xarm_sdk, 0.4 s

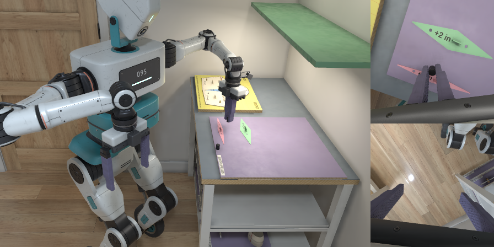R 349 -269 167, 0 0 -100, 0 100 0, 128. L 305 393 61, 1 0 -100, 95 -31 0, 15. Base. Camera 941 -781 795, -52 69 -51, 79 62 3
right.set_servo_cartesian([349.0, -268.8, 166.7, 180.0, 0.0, 179.9])
right.set_gripper_position(850)
left.set_servo_cartesian([305.3, 393.1, 60.5, 179.7, -0.2, 72.0])
left.set_gripper_position(102)
base.move(0.0, 0.0, 0.0)

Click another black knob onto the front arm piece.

left.set_servo_cartesian([305.2, 393.1, 67.5, 179.9, -0.1, 71.9])
left.set_gripper_position(2)
base.move(0.0, -0.1, 0.0)
